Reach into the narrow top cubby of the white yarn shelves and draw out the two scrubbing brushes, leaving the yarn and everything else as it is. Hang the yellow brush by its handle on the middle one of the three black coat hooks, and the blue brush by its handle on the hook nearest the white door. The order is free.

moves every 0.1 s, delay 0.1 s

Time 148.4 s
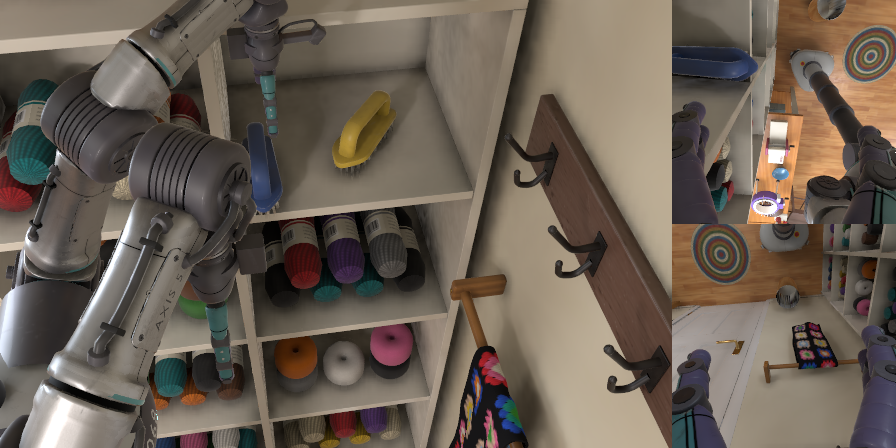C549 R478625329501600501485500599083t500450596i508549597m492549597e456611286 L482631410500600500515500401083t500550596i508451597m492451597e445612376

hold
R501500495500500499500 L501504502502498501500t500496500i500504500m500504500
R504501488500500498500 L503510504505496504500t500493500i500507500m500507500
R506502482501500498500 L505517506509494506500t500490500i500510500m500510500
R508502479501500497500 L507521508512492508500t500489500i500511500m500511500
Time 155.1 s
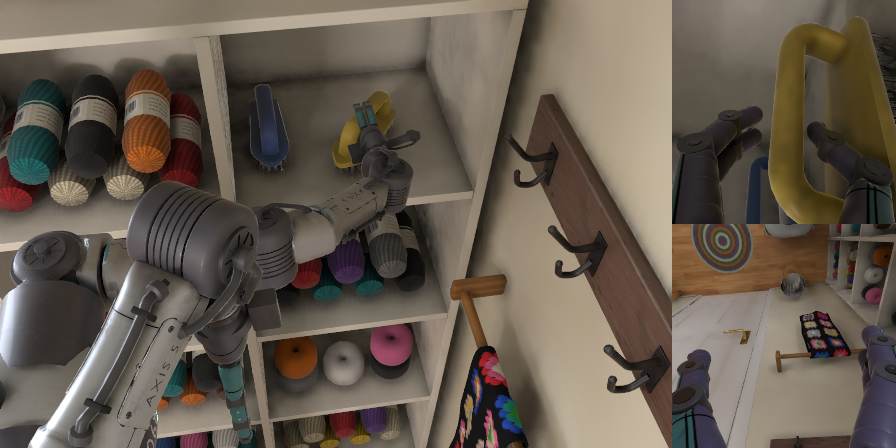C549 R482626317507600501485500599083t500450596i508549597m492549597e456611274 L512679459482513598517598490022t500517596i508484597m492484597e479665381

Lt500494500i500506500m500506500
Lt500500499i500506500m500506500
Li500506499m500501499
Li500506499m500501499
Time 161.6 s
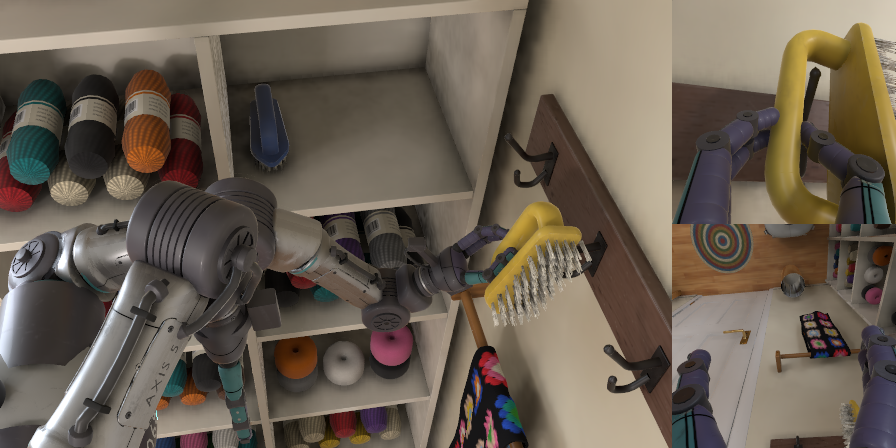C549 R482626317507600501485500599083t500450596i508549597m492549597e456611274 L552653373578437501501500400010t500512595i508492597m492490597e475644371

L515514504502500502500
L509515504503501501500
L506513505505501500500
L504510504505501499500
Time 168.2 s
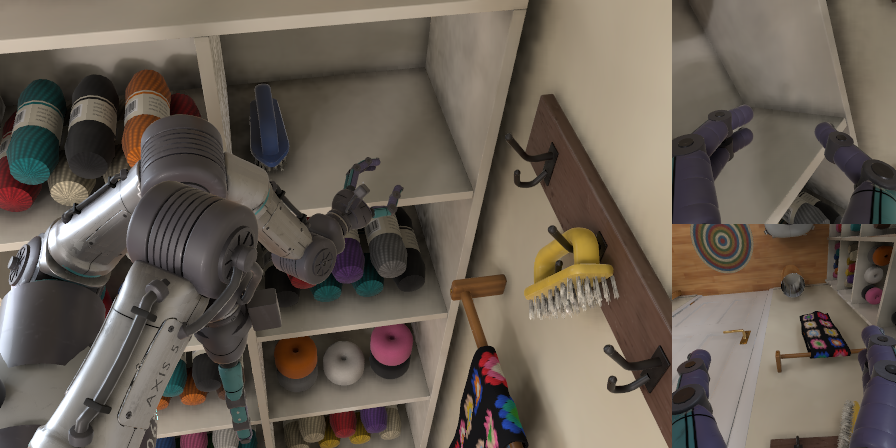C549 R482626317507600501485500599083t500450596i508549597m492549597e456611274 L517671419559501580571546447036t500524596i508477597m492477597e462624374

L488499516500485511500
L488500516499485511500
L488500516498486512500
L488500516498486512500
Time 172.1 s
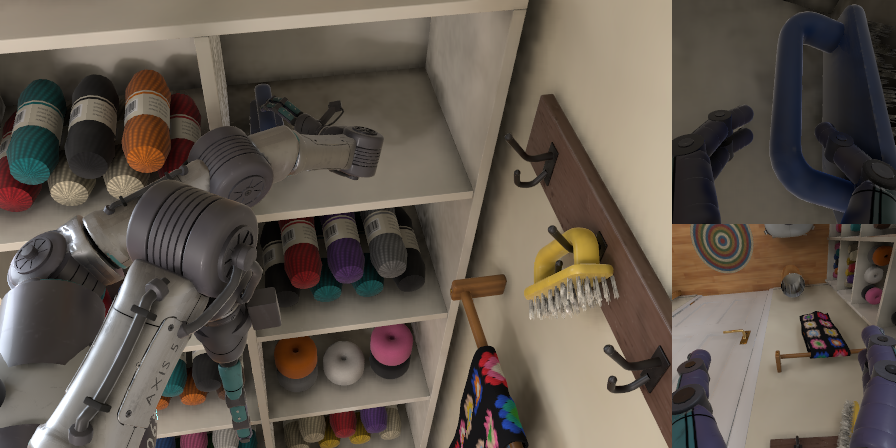C549 R482626317507600501485500599083t500450596i508549597m492549597e456611274 L475680462421514559519598503036t500524596i508477597m492477597e468654404

L497500502
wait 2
Lt500496500i500504500m500503500
Lt500495500i500505500m500505500
Lt500495500i500505500
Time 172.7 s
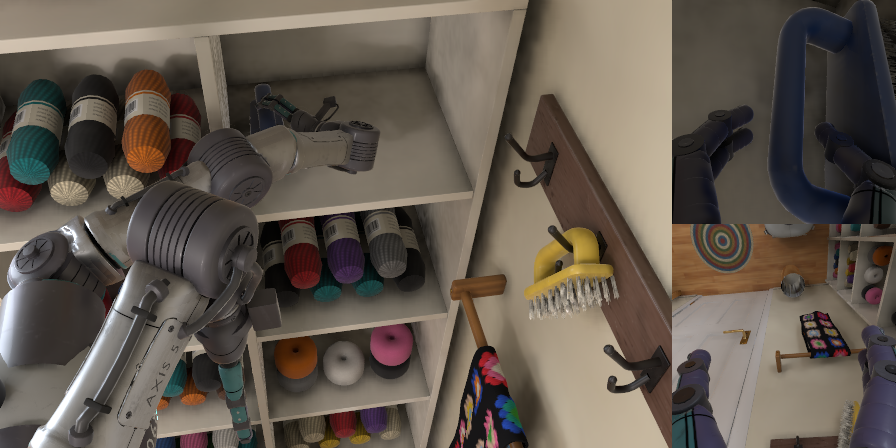C549 R482626317507600501485500599083t500450596i508549597m492549597e456611274 L475680462419514558519598503034t500523596i508478597m492478597e468655405

Lt500495500i500506500m500505500
Lt500495500i500506500m500505500
Lt500495500i500506500m500505500
Lt500495500i500506500m500505500
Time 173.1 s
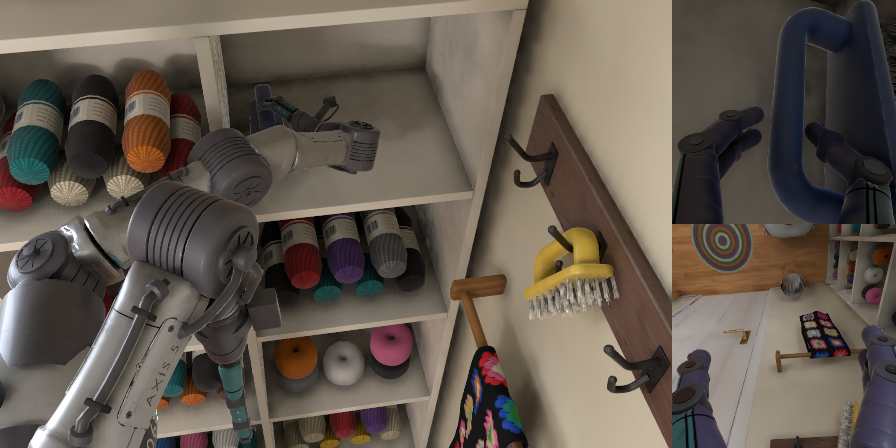C549 R482626317507600501485500599083t500450596i508549597m492549597e456611274 L475680462419514558519598503023t500517596i508484597m492483597e468655405

Lt500495500i500506500m500505500
Lt500499500i500506500m500505500
L499499500i500501499m500505500
Lt500492497i500506497m500504498
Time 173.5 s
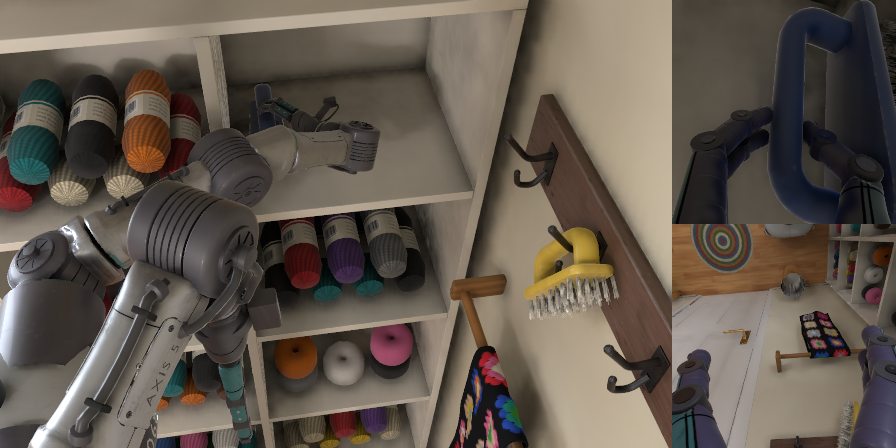C549 R482626317507600501485500599083t500450596i508549597m492549597e456611274 L475680462419514558519598503015t500515597i508489598m492487597e468655405

Lt500479490i500515493m500513494
Lt500470480i500522488m500521489
Lt500468477i500524486m500523487
L500496499t500470478
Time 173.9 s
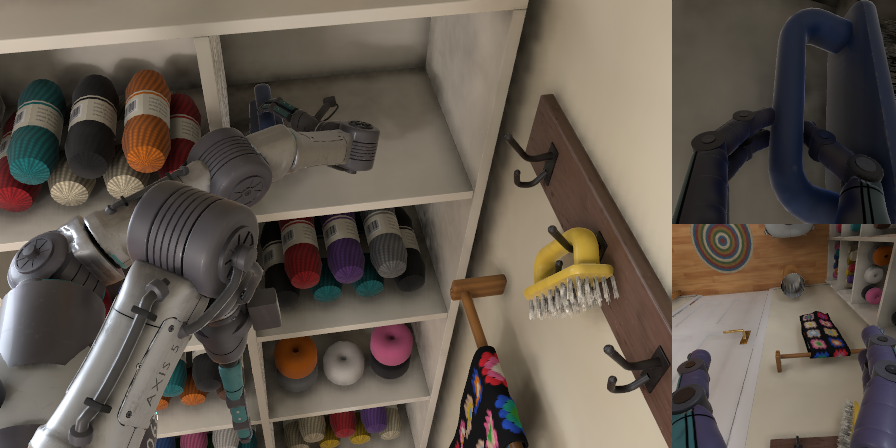C549 R482626317507600501485500599083t500450596i508549597m492549597e456611274 L475680462419514558519598503012t500513596i508490596m492489596e468655405

L500490497
L500486496i500525486
L500485496t500471479m500524486
L500488497
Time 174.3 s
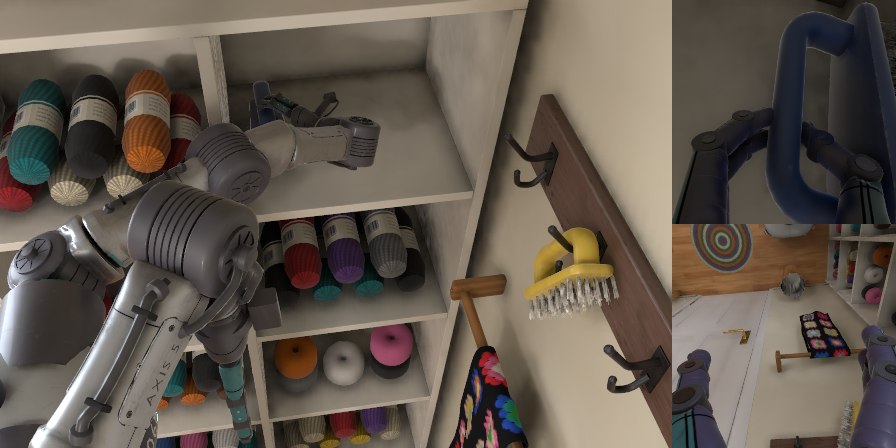C549 R482626317507600501485500599083t500450596i508549597m492549597e456611274 L475676461419514558519598503011t500512595i508490597m492489596e467651404

hold
hold
hold
L501498496501504497500
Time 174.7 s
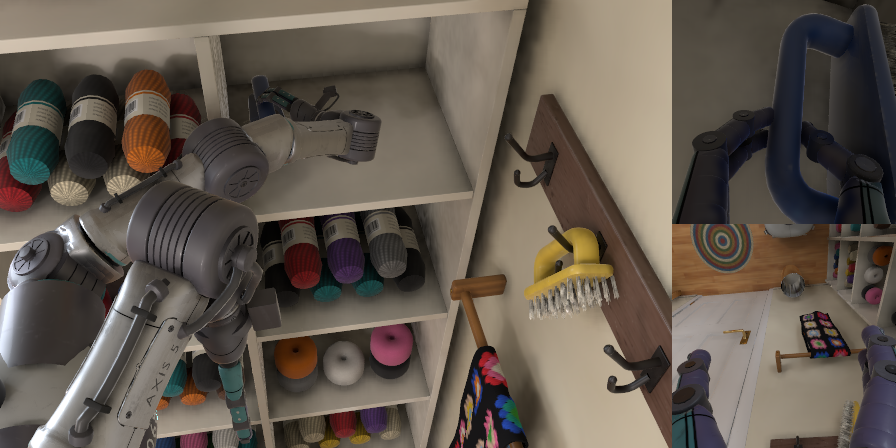C549 R482626317507600501485500599083t500450596i508549597m492549597e456611274 L475674461419514558519598503011t500512595i508490597m492489596e467650404

L502496491502508493500
L503495487503511490500e495468484
L504495485504513489500
L504494484504514488500
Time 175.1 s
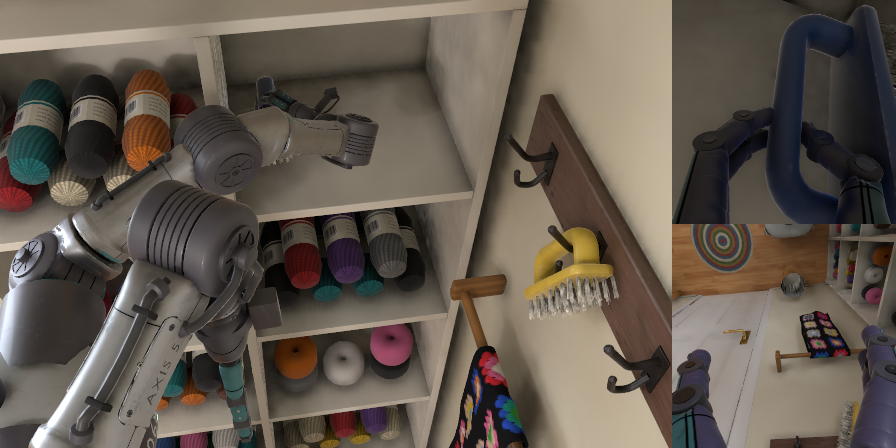C549 R482626317507600501485500599083t500450596i508549597m492549597e456611274 L476672457429520568529596503011t500512595i508490597m492489596e465638398

L504495483504514487500
L505495483504514487500
L505494482504514488500
L505494481504514488500
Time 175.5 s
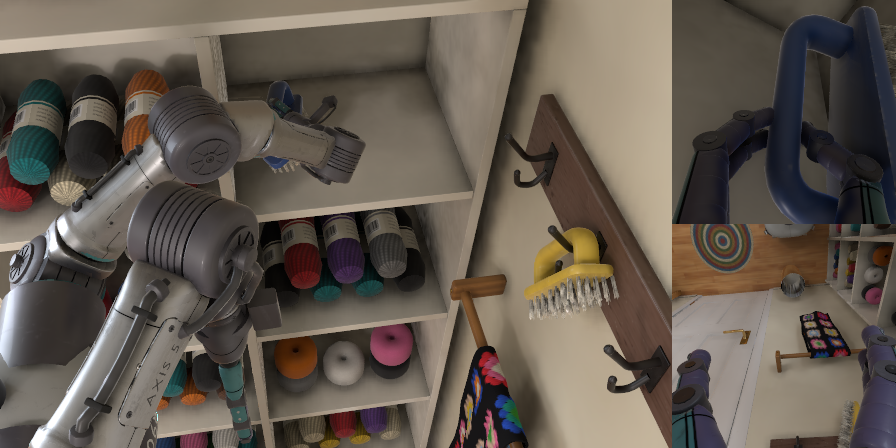C549 R482626317507600501485500599083t500450596i508549597m492549597e456611274 L478671451446526580545589501011t500512595i508490597m492489596e461629393

L505495481504514488500
L506495481503514488500
L507494480503514487500
L507494479503514487500
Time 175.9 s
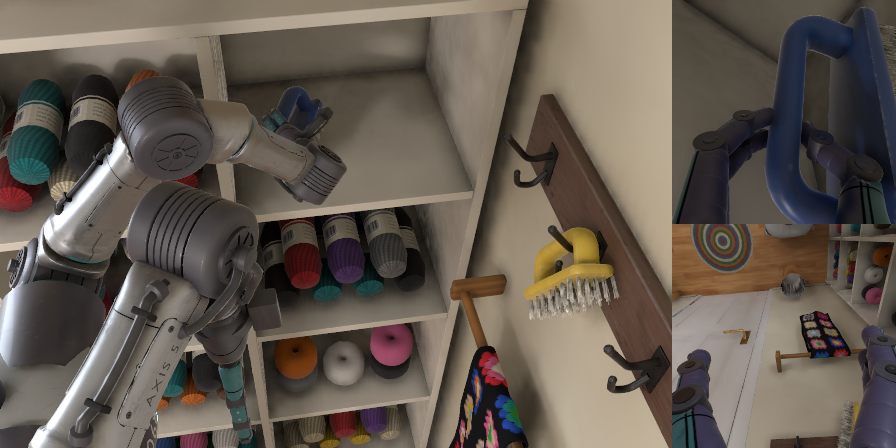C549 R482626317507600501485500599083t500450596i508549597m492549597e456611274 L481669443469529591560580495011t500512595i508490597m492489596e456621386

L507494478503514488500
L508495478503515488500
L509495477503515487500
L509495477503514487500
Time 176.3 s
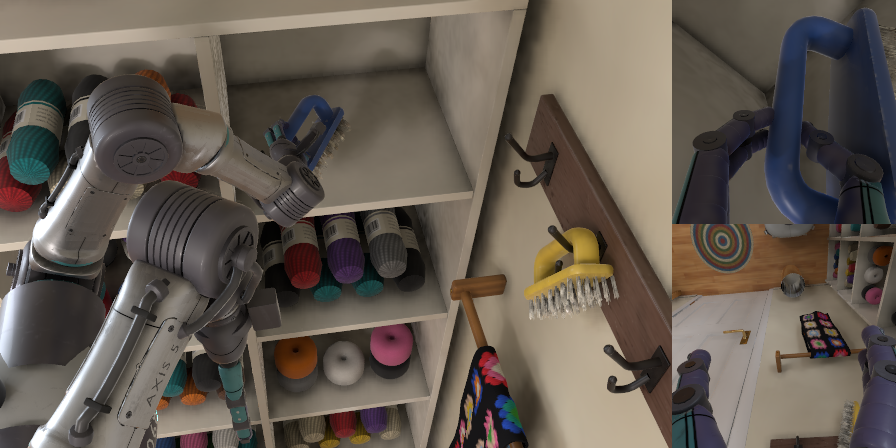C549 R482626317507600501485500599083t500450596i508549597m492549597e456611274 L485667434495528596571568484011t500512595i508490597m492489596e450615379

L509494476503514488500
L510494475503514488500
L511495475502514487500
L512495474502515487500
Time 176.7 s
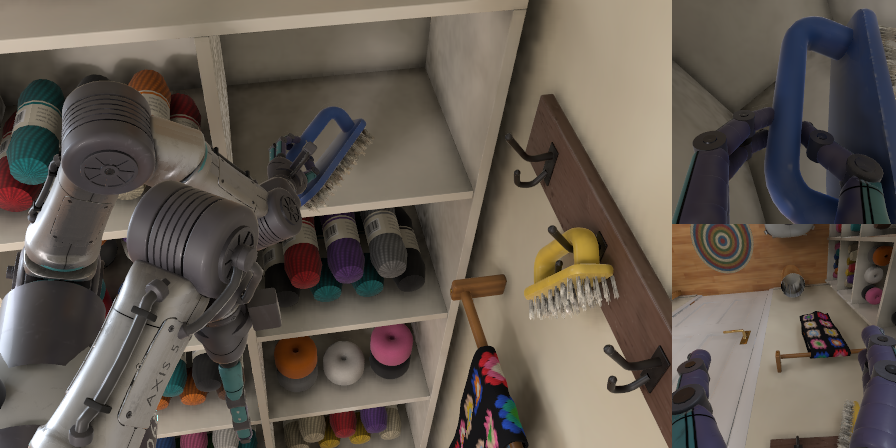C549 R482626317507600501485500599083t500450596i508549597m492549597e456611274 L489664424520522596578556471011t500512595i508490597m492489596e446612372

L513495473502515488500
L513495473502514488500t500472480i500525484m500524485
L514495472502514487500
L515495471502515488500
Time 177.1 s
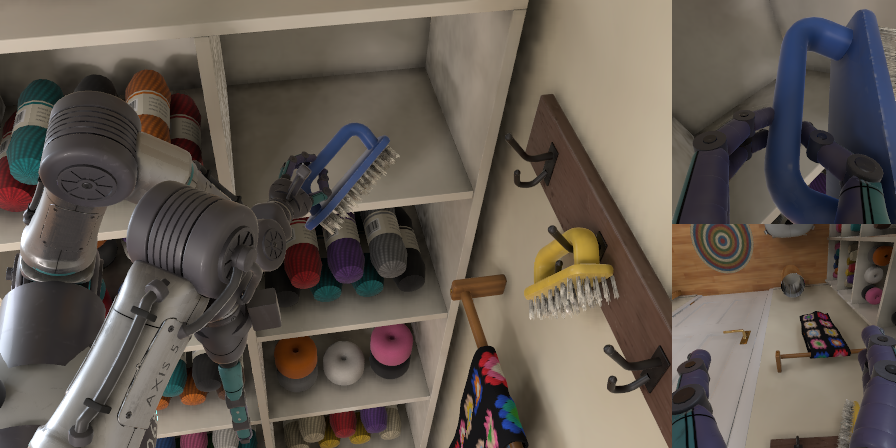C549 R482626317507600501485500599083t500450596i508549597m492549597e456611274 L495662413543514589579542456011t500512595i508490597m492489596e444612367

L516495470502515488500e503501502
L517495470501515488500e506502503
L517495470501515488500e508504503
L518495469502515488500e511506503
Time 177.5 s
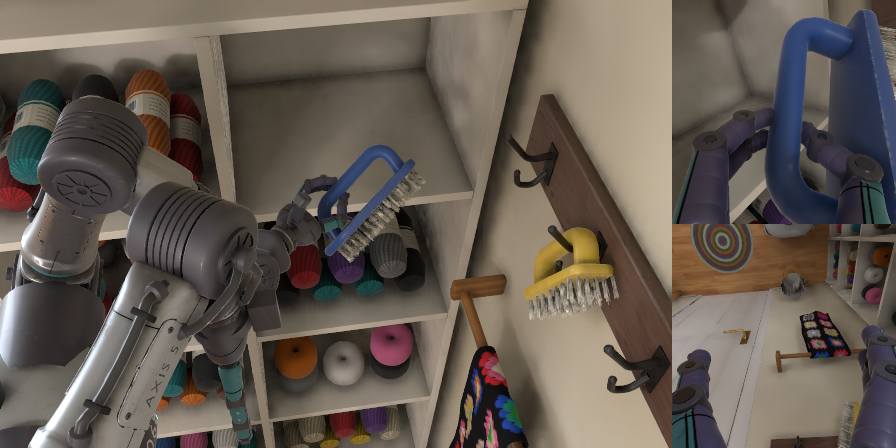C549 R482626317507600501485500599083t500450596i508549597m492549597e456611274 L503660400563502578574530440011t500512595i508490597m492489596e446612366

L519495468501515487500e512507500
L521495467501515488500e515509501
L521495466501515488500e516510500
L522496466501515488500
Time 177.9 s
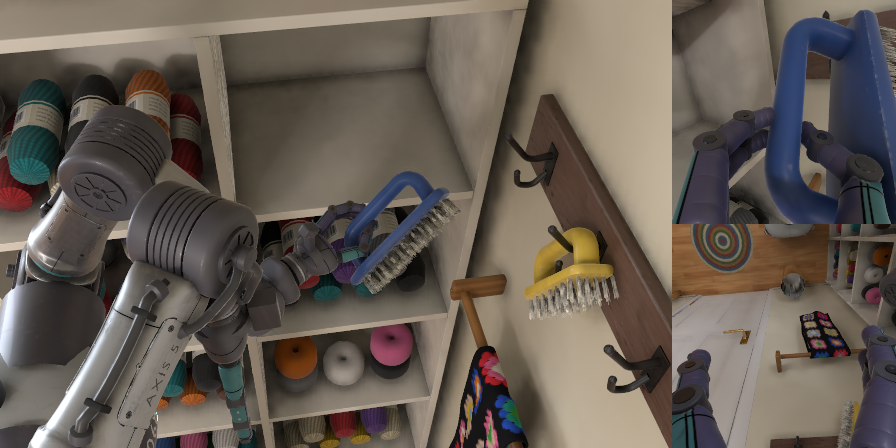C549 R482626317507600501485500599083t500450596i508549597m492549597e456611274 L512658384579487560562518423011t500512595i508490597m492489596e452616366

L523496465501516488500e517513495
L524496464501516489500e518515499
L525496464501515489500
L526496464501516489500e518518494
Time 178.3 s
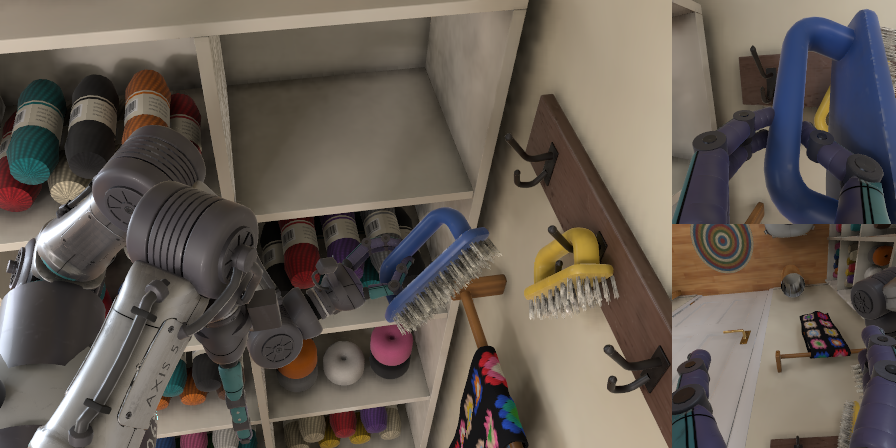C549 R482626317507600501485500599083t500450596i508549597m492549597e456611274 L523656369587472541545510411011t500512595i508490597m492489596e460622364

L527496463501516488500e519521498
L529496462500516489500e521524501
L530496461500516489500e521527501
L531496461501516489500e522531502
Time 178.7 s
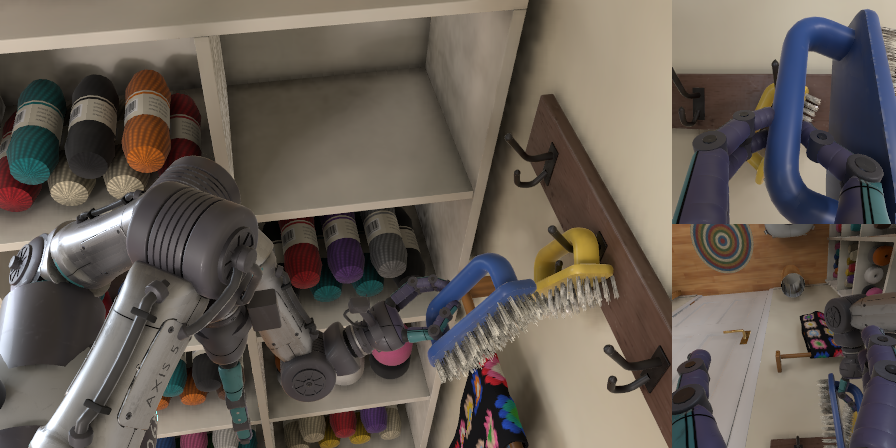C549 R482626317507600501485500599083t500450596i508549597m492549597e456611274 L533655354588459522527505404011t500512595i508490597m492489596e466629364

L530497463501515490500e520534499
L526498469500513491500e515532496
L519498476500510493500e511527495
L510498487e506516498
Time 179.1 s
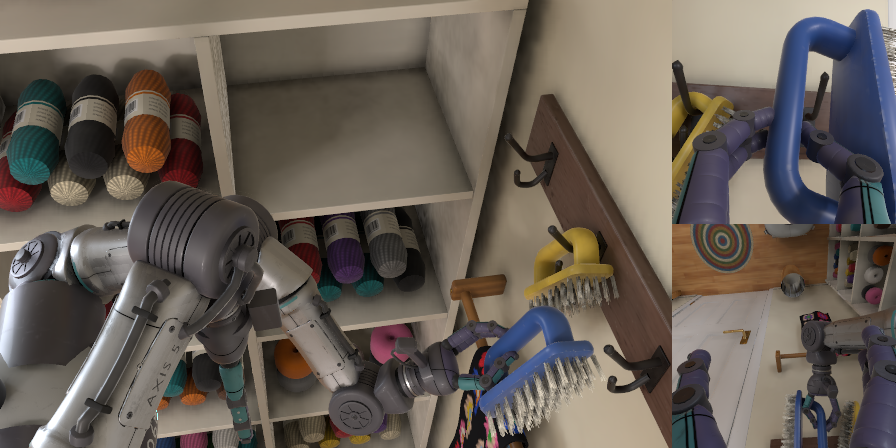C549 R482626317507600501485500599083t500450596i508549597m492549597e456611274 L547653337583444502505503400011t500512595i508490597m492489596e475645362

L503499496e502506500
hold
L499500501500501500500
hold
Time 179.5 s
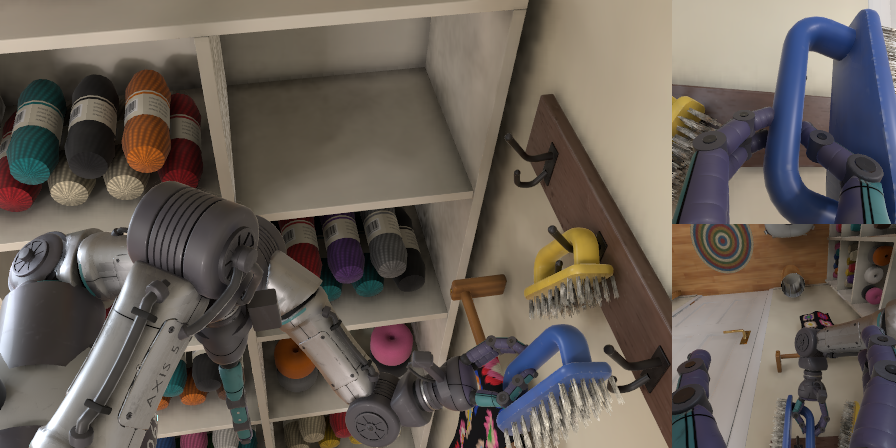C549 R482626317507600501485500599083t500450596i508549597m492549597e456611274 L548653335582443500502503400011t500512595i508490597m492489596e475647362

L500499500t500472481
L502499500
L511499502498499501500
L522500504497499502500
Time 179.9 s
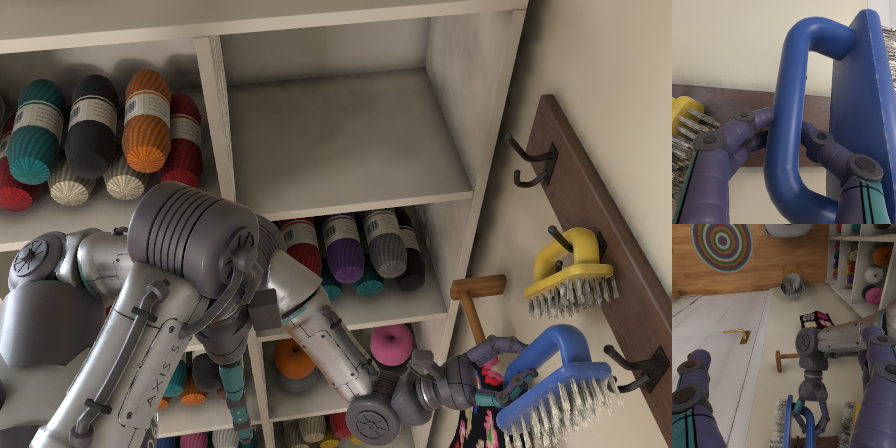C549 R482626317507600501485500599083t500450596i508549597m492549597e456611274 L549653335582443499501503400011t500512595i508490597m492489596e475647362

L528502505497500503500
L528505505498500505500
L522510505499500505500
L514514505501501505500
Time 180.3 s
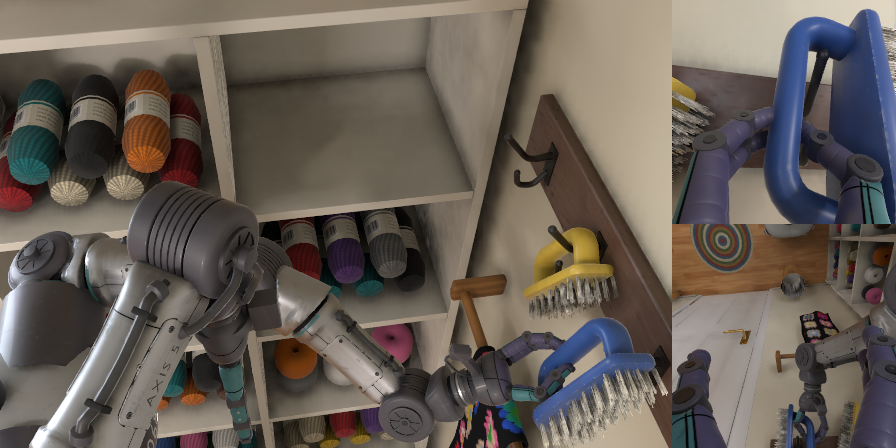C549 R482626317507600501485500599083t500450596i508549597m492549597e456611274 L560654337585447502502500400011t500512595i508490597m492489596e477656360

L508514505503501504500
L505512505504501502500
L503510504505502501500
L503508503505502501500
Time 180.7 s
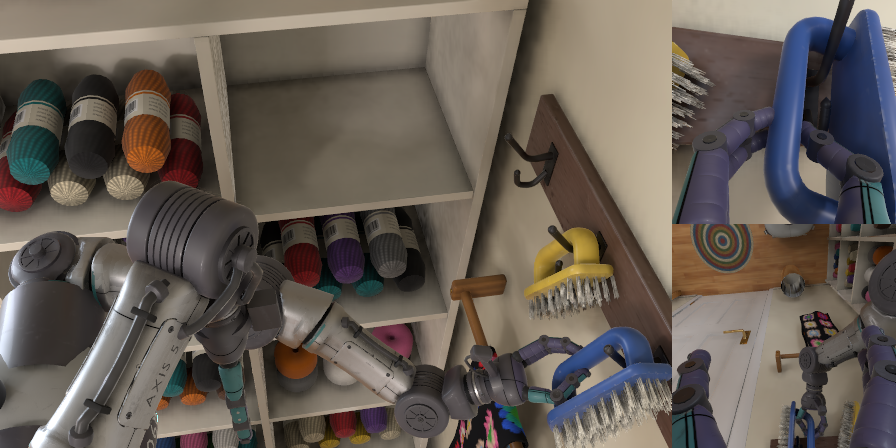C549 R482626317507600501485500599083t500450596i508549597m492549597e456611274 L564660339588452499501504400011t500512595i508490597m492489596e478662360

L501505502
hold
L499500500
hold
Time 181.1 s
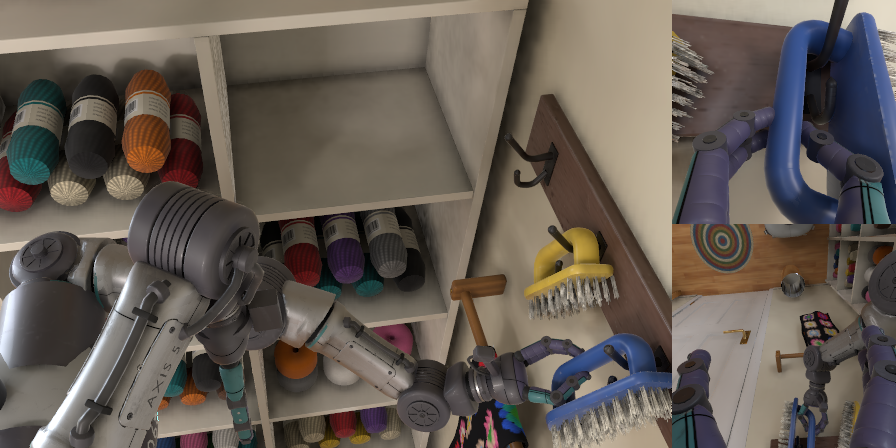C549 R482626317507600501485500599083t500450596i508549597m492549597e456611274 L565662340588453495499508400011t500512595i508490597m492489596e478664361

hold
Lt500478488i500520489m500520489
Lt500492497i500507497m500507497
Lt500501500i500499500m500499500
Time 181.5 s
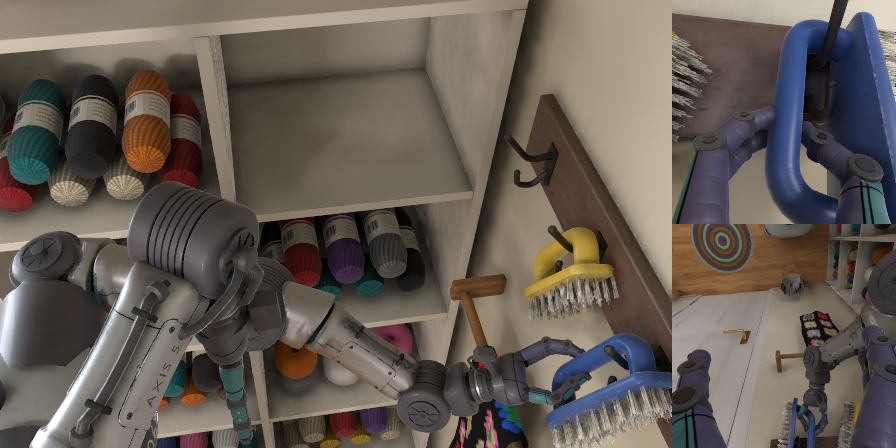C549 R482626317507600501485500599083t500450596i508549597m492549597e456611274 L565662340588453495499508400012t500512595i508490597m492489596e478664361

hold
Li500499500m500499500
Lt500500499
Lt500502500i500497500m500498500
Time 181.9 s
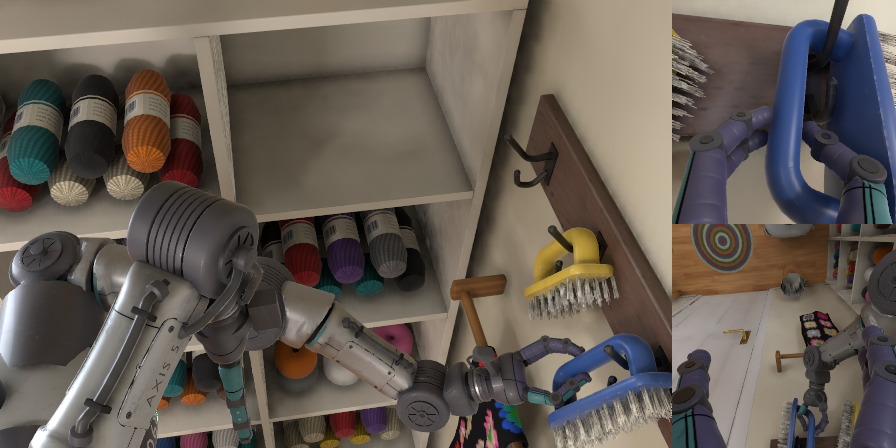C549 R482626317507600501485500599083t500450596i508549597m492549597e456611274 L565662340588453495499508400016t500514596i508488597m492487597e478664361

Lt500507500i500492500m500493500
Lt500508500i500492500m500492500
Lt500506500m500494500
Lt500502500m500498500
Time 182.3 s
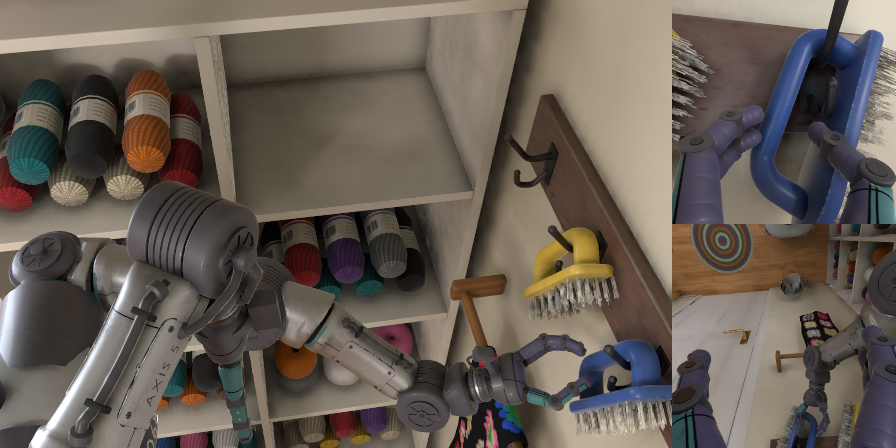C549 R482626317507600501485500599083t500450596i508549597m492549597e456611274 L565662340588453495499508400030t500522596i508481597m492480597e478664361

hold
Lt500499500
L499500501
L500499502
L500499503
L498501502
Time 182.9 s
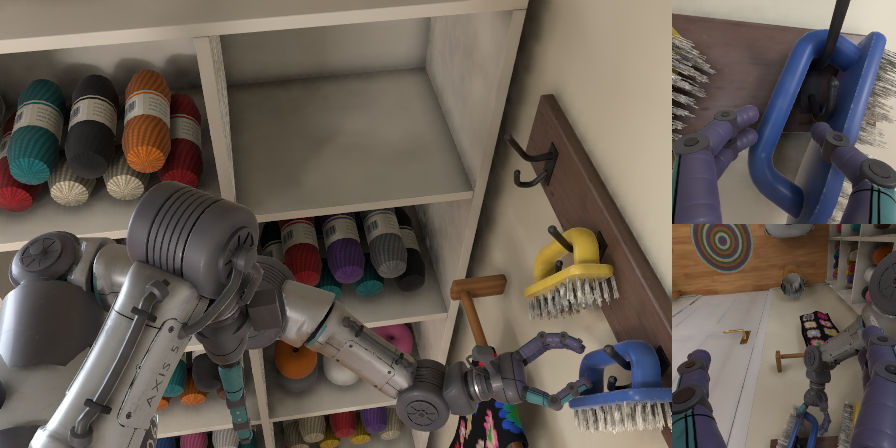C549 R482626317507600501485500599083t500450596i508549597m492549597e456611274 L565662340588453495499508400030t500521596i508480597m492480597e478663361

L491504502
L482509502
L472514502
L465517502
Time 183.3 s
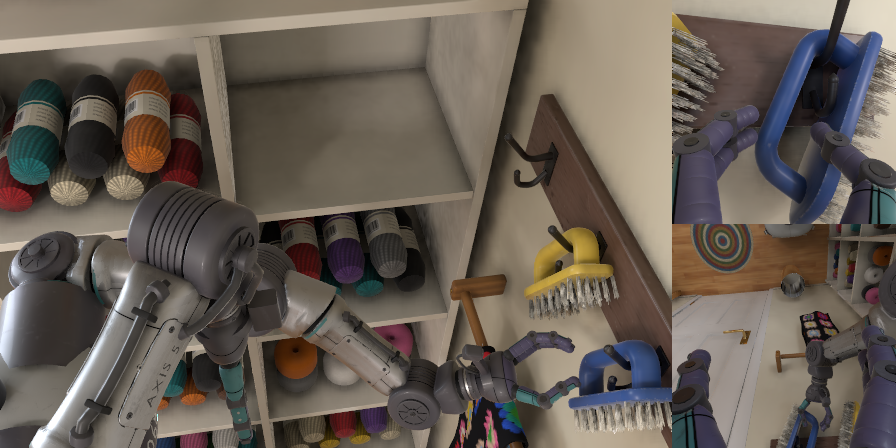C549 R482626317507600501485500599083t500450596i508549597m492549597e456611274 L561664341588453495499508400030t500521596i508480597m492480597e478659364

L460517501
L458515499
L464510498
L474506498
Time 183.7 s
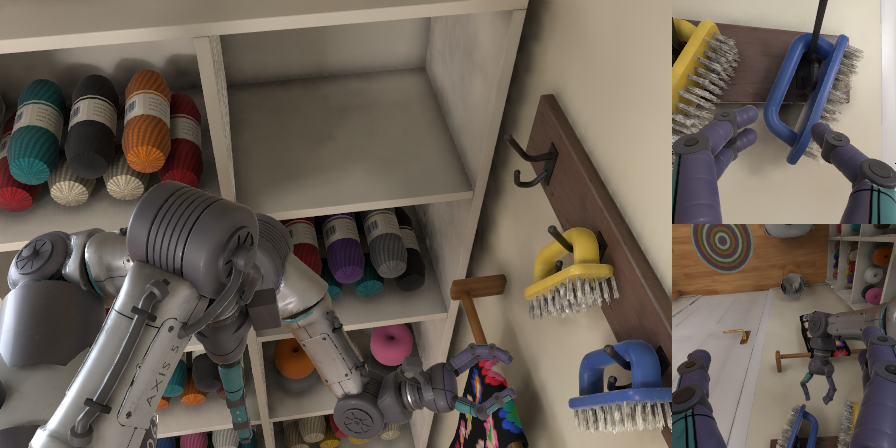C549 R482626317507600501485500599083t500450596i508549597m492549597e456611274 L543672341588453495499508400030t500521596i508480597m492480597e477650368

L486503499
hold
L499500500
hold
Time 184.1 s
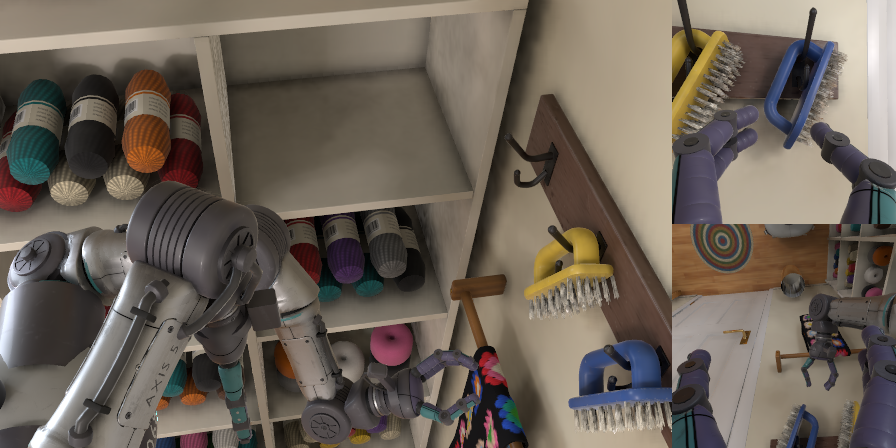C549 R482626317507600501485500599083t500450596i508549597m492549597e456611274 L538673341588453495499508400030t500521596i508480597m492480597e477649368

hold
hold
hold
hold
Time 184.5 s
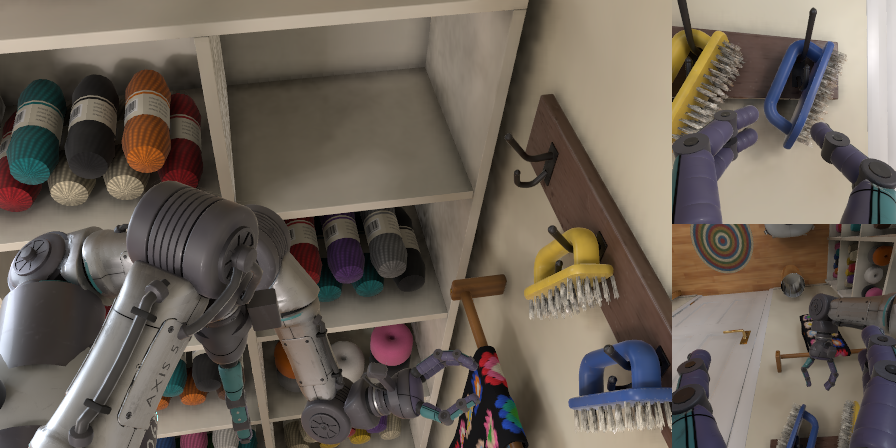C549 R482626317507600501485500599083t500450596i508549597m492549597e456611274 L538673341588453495499508400030t500521596i508480597m492480597e477649368

hold
hold
